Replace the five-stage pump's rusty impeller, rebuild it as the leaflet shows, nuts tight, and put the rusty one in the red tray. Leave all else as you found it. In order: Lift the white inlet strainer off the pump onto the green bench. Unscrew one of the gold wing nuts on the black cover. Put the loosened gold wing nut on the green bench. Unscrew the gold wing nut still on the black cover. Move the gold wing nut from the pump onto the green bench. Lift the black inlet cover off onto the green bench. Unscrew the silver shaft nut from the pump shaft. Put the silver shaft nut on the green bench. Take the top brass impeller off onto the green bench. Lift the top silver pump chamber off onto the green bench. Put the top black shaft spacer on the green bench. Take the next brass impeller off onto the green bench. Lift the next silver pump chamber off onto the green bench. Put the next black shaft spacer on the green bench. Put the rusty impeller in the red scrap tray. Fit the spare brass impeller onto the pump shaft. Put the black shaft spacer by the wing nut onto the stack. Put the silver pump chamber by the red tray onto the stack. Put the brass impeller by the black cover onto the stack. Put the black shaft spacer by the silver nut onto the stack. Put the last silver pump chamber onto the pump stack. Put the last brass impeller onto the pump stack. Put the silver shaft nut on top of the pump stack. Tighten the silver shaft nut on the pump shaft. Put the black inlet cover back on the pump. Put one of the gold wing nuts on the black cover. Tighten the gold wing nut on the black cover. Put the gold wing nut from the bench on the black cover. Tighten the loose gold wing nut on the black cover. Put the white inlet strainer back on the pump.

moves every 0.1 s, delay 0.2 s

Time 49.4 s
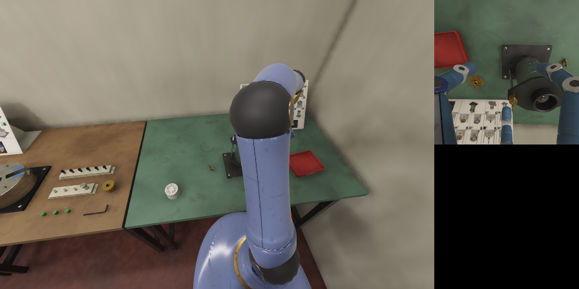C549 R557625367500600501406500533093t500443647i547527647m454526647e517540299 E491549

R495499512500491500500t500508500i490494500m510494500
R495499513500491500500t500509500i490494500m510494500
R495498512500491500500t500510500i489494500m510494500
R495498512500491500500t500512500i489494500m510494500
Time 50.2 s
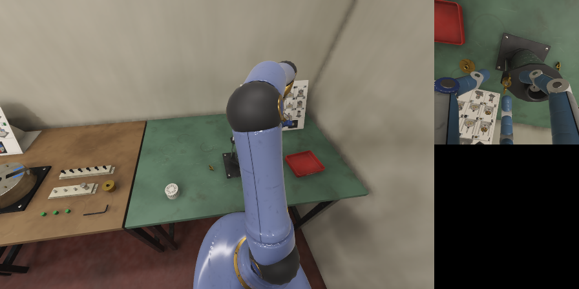C549 R553624376500600500401500510048t500465647i526515647m474515647e516544305 E491549

R497499506t500504500i499500500m501500500
Rt500512497i489493495m511494495
R500499500500500500500t500495503i512507505m488507505
hold
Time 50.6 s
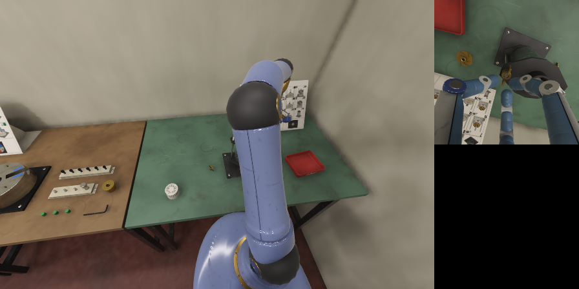C549 R552623379500600500400500502020t500477645i514508643m486508643e517545307 E491549

R500501500500499500500
R500505500500497500500i505503502
R501509500500494500500m498501501
R501512500500493500500
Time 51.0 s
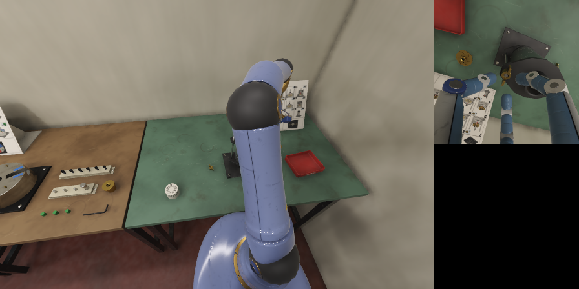C549 R552624379500600500400500500036t500473646i522513646m478513646e517545307 E491549

R500513500500493500500
R500513500
R500513500500498500500
R500509500
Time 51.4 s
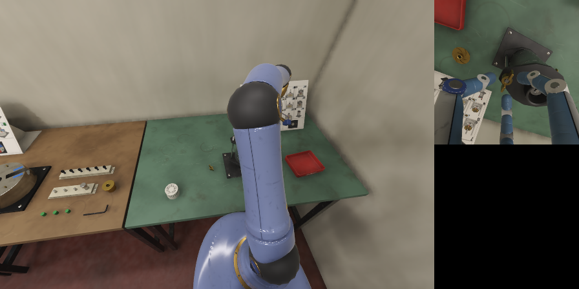C549 R552629379500600500400500492038t500473646i523513647m477514647e517546308 E491549

hold
hold
hold
Rt500505500i495497500m505497500
Rt500511500i490494500m510494500
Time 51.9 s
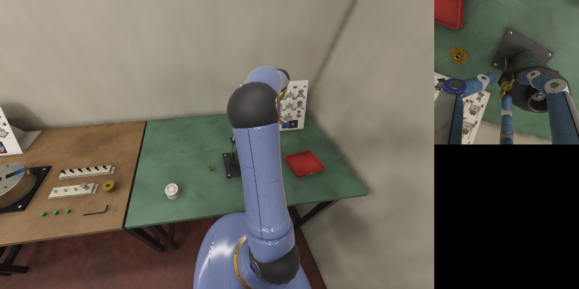C549 R552632379500600500400500491038t500473646i523513647m477514647e517547309 E491549

Rt500512500i489494500m511494500
Rt500502500i497498499m503498499
Rt500505498i492496497m508495497
Rt500509496i489493494m511493494
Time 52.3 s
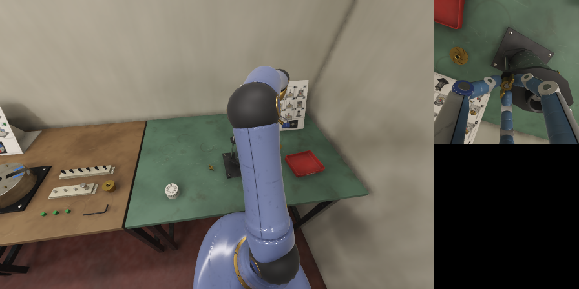C549 R552632379500600500400500491018t500483647i515509647m485509647e517547309 E491549

Rt500512495i486492493m513492493
R500500500t500509496i490493494m509495495
Rt500506497i492494496m506496497
hold
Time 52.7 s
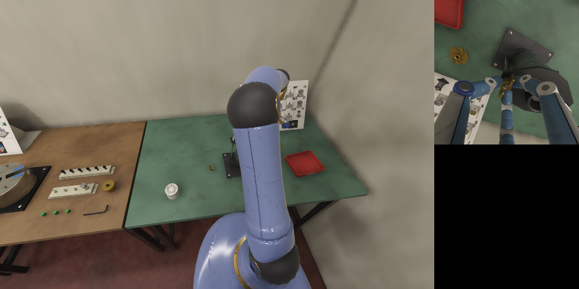C549 R552632379500600500400500491013t500485646i512508646m489507645e517547309 E491549

hold
R500490500
R500480500e499497495
R500472500e500496494
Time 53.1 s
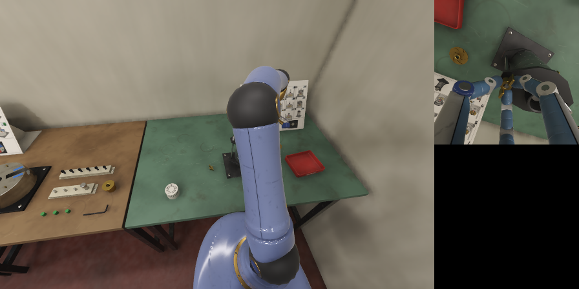C549 R552630379500600500400500491013t500484646i512508646m488507645e517546309 E491549

R499471499t500508497i491493495m508496496e501495493
R495480497500501500500t500509496i490492494m509495495
R488491493500502500500t500510495i489491493m510494494
R476499485500504500500t500507497i493493496m506497497
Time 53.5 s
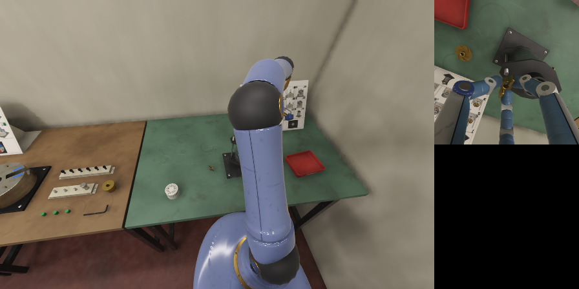C549 R552620379500600500400500491013t500484646i512508646m488507645e517545306 E491549

R465501478500506500500
R457502473499507500500i493493495
R453504471499508501500t500508496i491493494m507496496
R453507471499509501500t500509495i490492493m508495495e497490467
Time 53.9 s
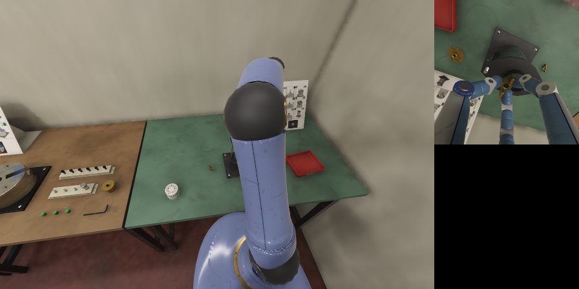C549 R540620372500600501400500498013t500484646i513507646m489507645e515541298 E491549

R453510471499509500500t500510495i488491493m509494495e498492471
R455517473499509500500e498494477
R459525475499509501500i489491493e496497484
R466535478499510501500e489501493
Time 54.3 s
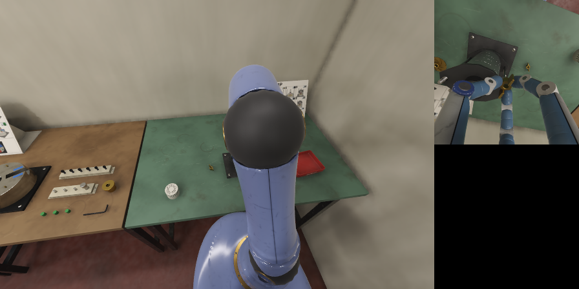C549 R519625359501600501401501512012t500484646i512507646m489507645e514535282 E491549

R472542482500510500500e482505500
R479548486500509500500e476509507
R484551490500508501500
R488552492500508501500
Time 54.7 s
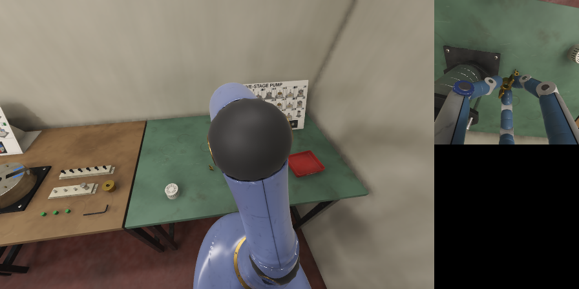C549 R507639352501600500403501524012t500484646i512507646m489507645e510536281 E491549

R490553493500507500500
R493554495501505500500
R496554497e478523529
R499548499e483523529
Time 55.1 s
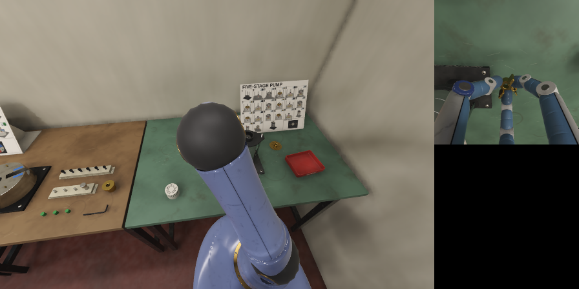C549 R501665348501600500406501535012t500484646i512507646m489507645e496545291 E491549

R501541500500500500500
R501531500
R501522500
R501511500
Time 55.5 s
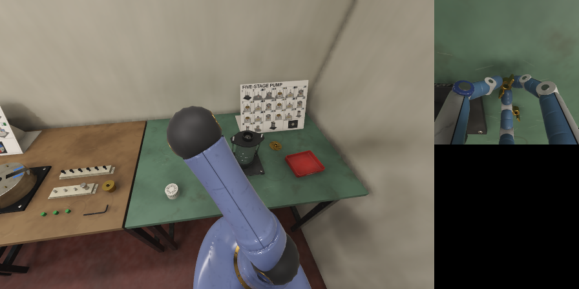C549 R501681348501600499407501536012t500484646i512507646m489507645e490552299 E491549

hold
hold
R500501501t500508497i492493495m506496497
Rt500503499i497498499m502498499
